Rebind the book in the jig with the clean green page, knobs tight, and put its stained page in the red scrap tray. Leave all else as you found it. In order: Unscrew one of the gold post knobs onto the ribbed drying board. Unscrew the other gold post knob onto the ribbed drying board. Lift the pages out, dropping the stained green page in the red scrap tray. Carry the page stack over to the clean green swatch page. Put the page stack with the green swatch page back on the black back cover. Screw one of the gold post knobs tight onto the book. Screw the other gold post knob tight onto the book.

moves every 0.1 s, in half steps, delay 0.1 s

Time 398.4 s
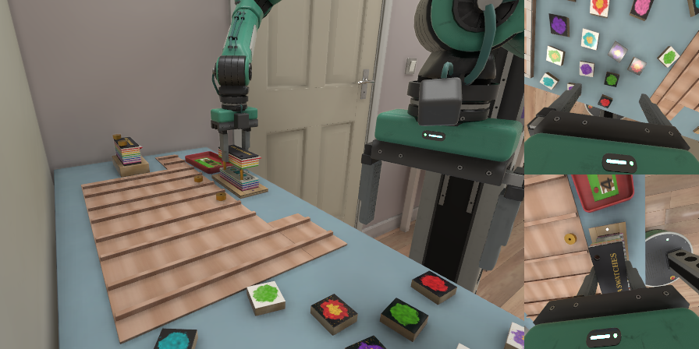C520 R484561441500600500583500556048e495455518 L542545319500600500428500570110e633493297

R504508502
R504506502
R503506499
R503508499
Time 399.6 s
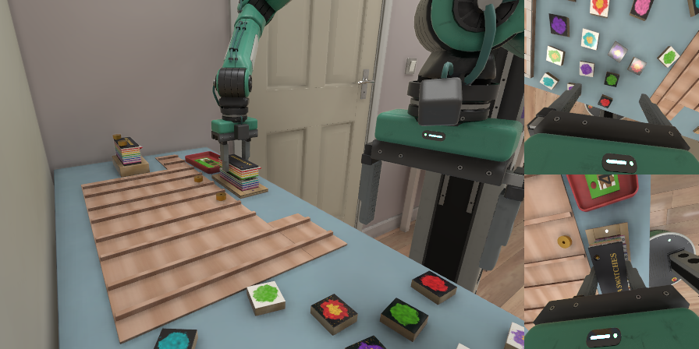C520 R484568441500600500583500556048e497461517 L542545319500600500428500570110e633493297

R502504501
hold
hold
hold
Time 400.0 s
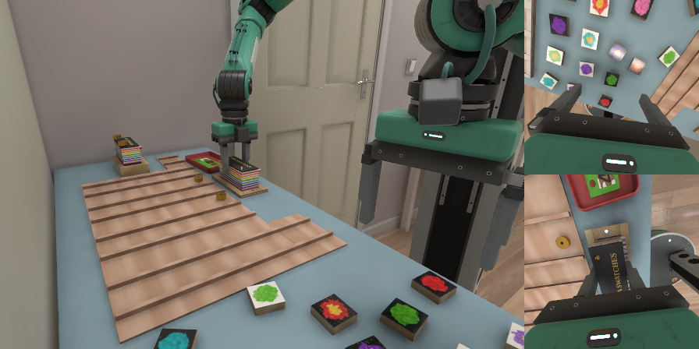C520 R484569441500600500583500556048e497461517 L542545319500600500428500570110e633493297

R504498502500500500510
R504498502500500500507
hold
R503498499
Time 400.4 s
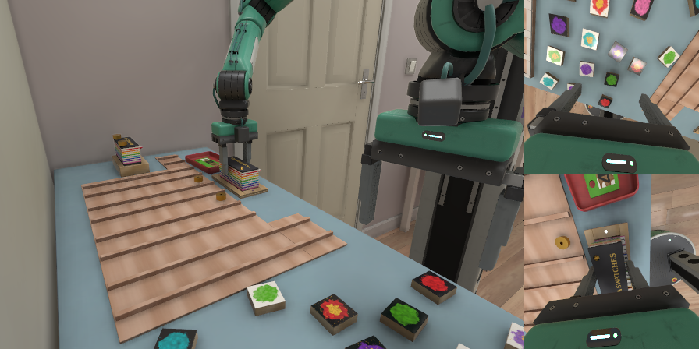C520 R484569441500600500583500556055e497461517 L542545319500600500428500570110e633493297

R503492499
R503484499
R502474501
R502466501
R502464501
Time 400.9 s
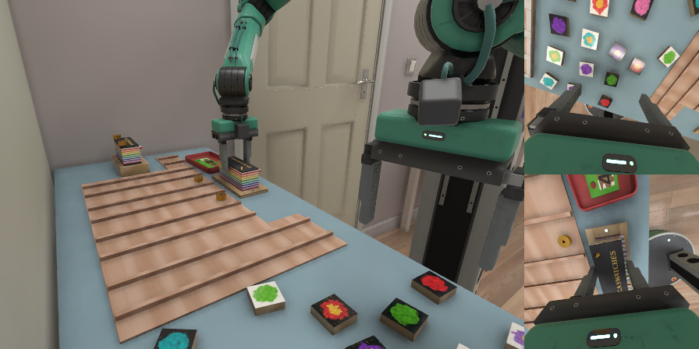C520 R484565441500600500583500556055e495457518 L542545319500600500428500570110e633493297

R503466499
R501474492
R496484477
R493488454
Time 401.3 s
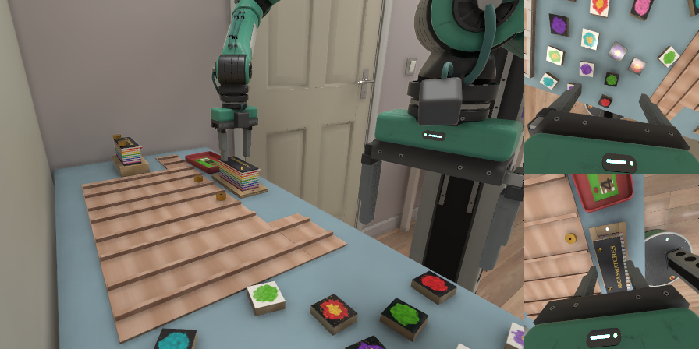C520 R483559440500600500583500556055e494455518 L542545319500600500428500570110e633493297

R487492430
R482496411
R480502399
R484520412
